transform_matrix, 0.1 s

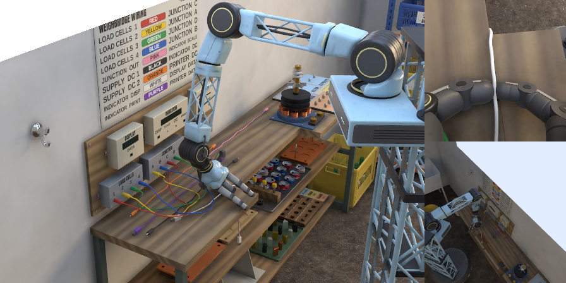R 502 -245 807, -41 -37 -83, -75 65 8, 0, tips 0 -13 157, 30 104 172, 0 9 160, -30 119 162. Base. Camera 537 1766 2041, 1 -89 -45, -100 -1 1
matrix: -0.512 -0.753 -0.414 0.502 -0.661 0.653 -0.370 -0.245 0.549 0.084 -0.832 0.807; gripper: 0.000; thumb: 0.000 -0.013 0.157; index: 0.030 0.104 0.172; middle: 0.000 0.009 0.160; ring: -0.030 0.119 0.162
base: 0.000 0.000 0.000

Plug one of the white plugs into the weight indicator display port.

matrix: -0.483 -0.775 -0.408 0.504 -0.682 0.625 -0.381 -0.226 0.550 0.094 -0.830 0.819; thumb: 0.000 -0.005 0.154; index: 0.030 0.099 0.175; middle: 0.000 -0.005 0.152; ring: -0.030 0.111 0.168
